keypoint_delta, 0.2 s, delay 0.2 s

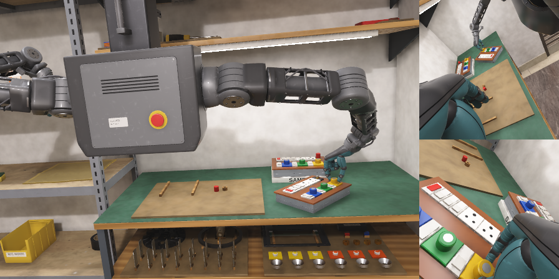R 454 469 1292, -3 100 -2, -72 0 70, 12, tips 15 29 124, 15 66 125, 6 45 62, -10 43 55. L -538 119 1257, -1 100 2, -100 0 -6, 96, tips 15 12 123, 21 -106 124, 4 -106 125, -13 -107 122. Base. Camera 538, -2 21 98, 100 8 0

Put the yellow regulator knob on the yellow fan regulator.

R500500500507500493494500507t500493500i500507500m500498507r500499505 Lt500500500r500501500
